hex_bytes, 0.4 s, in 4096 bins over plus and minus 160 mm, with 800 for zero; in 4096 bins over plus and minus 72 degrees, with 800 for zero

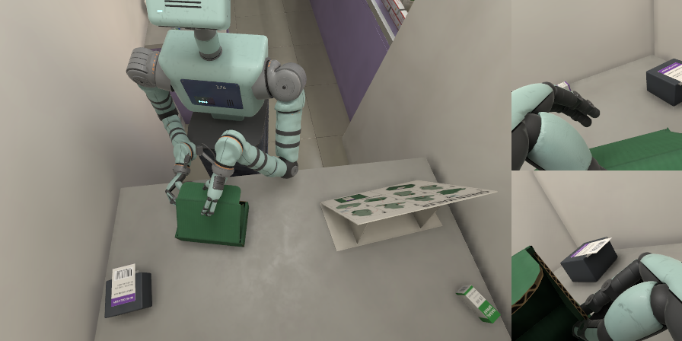R -304 811 259, 47 27 -84, -87 0 -49, 4, tips 13 27 105, 18 44 106, 3 43 105. L -190 703 237, -54 83 -11, -10 7 99, 73, tips 12 4 105, 18 -82 105, 3 -82 106. Base. Camera 1713, -3 90 43, 100 4 0

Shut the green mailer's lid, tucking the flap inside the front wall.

800800800800800800FFD8008008008008008008008008008349799947B673F868140800800800800800800800800800800800800
